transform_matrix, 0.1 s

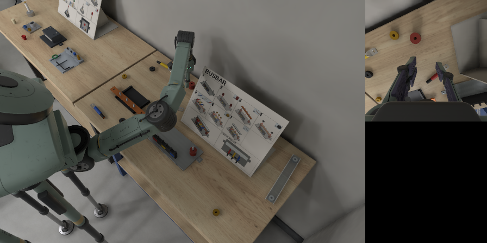R 781 204 107, -1 0 -100, -2 -100 0, 46. Base. Camera 368 -636 1086, 25 52 -82, 90 -43 0
matrix: 1.000 -0.022 -0.013 0.781 -0.022 -1.000 -0.001 0.204 -0.013 0.002 -1.000 0.107; gripper: 0.046
base: 0.000 0.000 0.000

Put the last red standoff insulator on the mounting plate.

matrix: 1.000 -0.009 0.002 0.825 -0.009 -1.000 0.002 0.230 0.001 -0.002 -1.000 0.086
